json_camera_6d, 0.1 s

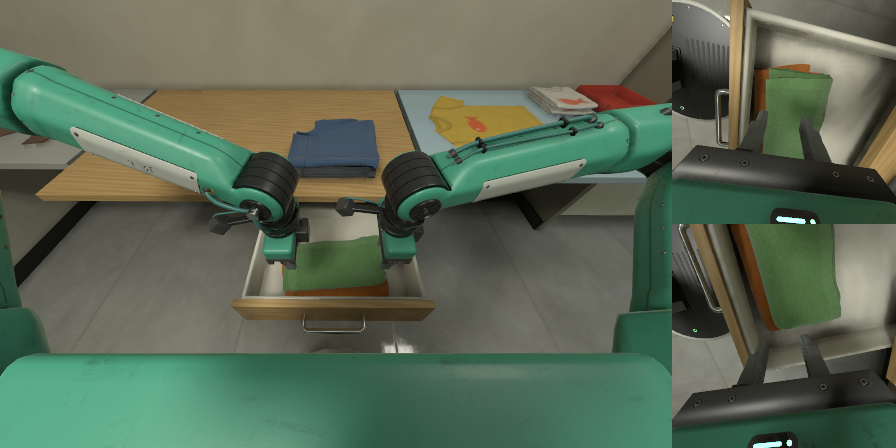R 103 62 477, -1 54 84, -1 -84 54, 42. L -93 63 477, 0 54 84, -1 -84 54, 42. Base. Head 0 52. Camera 1245, 0 -62 -79
{"right": {"position": [0.103, 0.062, 0.477], "rotation": [-1.000, 0.002, -0.008, -0.006, -0.842, 0.539], "gripper": 0.042}, "left": {"position": [-0.093, 0.063, 0.477], "rotation": [-1.000, 0.004, -0.008, -0.008, -0.841, 0.541], "gripper": 0.042}, "base": [0.000, 0.000, 0.000], "head": [-0.001, 0.901]}

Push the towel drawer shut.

{"right": {"position": [0.098, 0.068, 0.474], "rotation": [-1.000, 0.002, -0.009, -0.006, -0.841, 0.540], "gripper": 0.037}, "left": {"position": [-0.099, 0.060, 0.475], "rotation": [-1.000, -0.010, 0.002, 0.010, -0.836, 0.549], "gripper": 0.042}, "base": [0.000, 0.000, 0.000], "head": [-0.001, 0.900]}
